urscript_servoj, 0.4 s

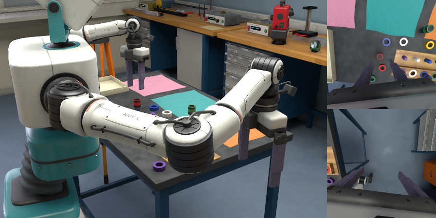R joints 86 59 -74 92 -92 103 -147, 485 -355 115, 0 0 -100, 0 -100 0, 128. L joints 79 79 -68 104 -88 101 52, 399 433 99, -2 -2 -100, 46 -89 1, 58. Torso joints 354. Base. Camera -26 -1048 628, 32 86 -39, 93 -35 -2
servoj([1.5089, 1.0214, -1.2850, 1.5995, -1.5974, 1.8042, -2.5705]) # right
rq_move(0) # right
servoj([1.3717, 1.3799, -1.1948, 1.8089, -1.5344, 1.7633, 0.9087]) # left
rq_move(140) # left
set_torso([0.354])
set_base([0.000, 0.000, 0.0000])

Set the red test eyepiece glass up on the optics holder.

servoj([1.3234, 1.3940, -1.2196, 1.8254, -1.5848, 1.6882, 0.8806]) # left
rq_move(134) # left
